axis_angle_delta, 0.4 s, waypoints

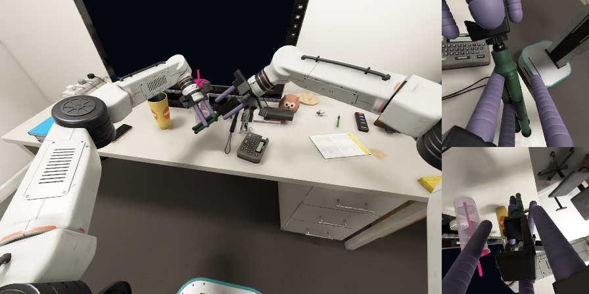R 683 94 238, -1 73 -68, -95 -23 -23, 66. L 669 154 175, -50 -59 -63, -87 33 37, 43. Camera 137 15 599, 69 12 -72, 17 -99 0

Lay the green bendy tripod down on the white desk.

right position: -0.1 0.1 0.1; rotation: 0.02 -0.73 0.68 44.3
left position: 0.0 0.0 0.0; rotation: -0.98 -0.19 -0.03 0.3; gripper: 3.4
